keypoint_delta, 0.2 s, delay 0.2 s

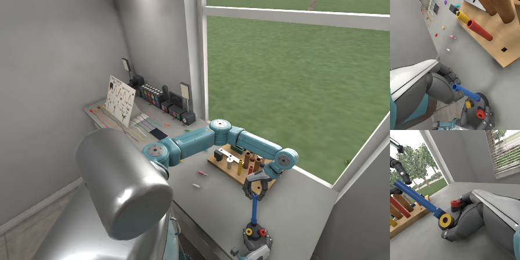R 201 845 306, 5 37 93, 100 0 -6, 60, tips 15 8 124, 24 84 126, 6 83 125. L 208 718 396, -4 88 -47, 84 -23 -50, 16, tips 15 -31 124, 24 -62 125, 6 -63 125. Base. Camera 863, -4 65 76, 100 6 0

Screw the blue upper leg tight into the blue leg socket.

R500500500515500499485500501t501520498i499489500m500491499 L500500500509498495491503505t500505500i500495501m500495500
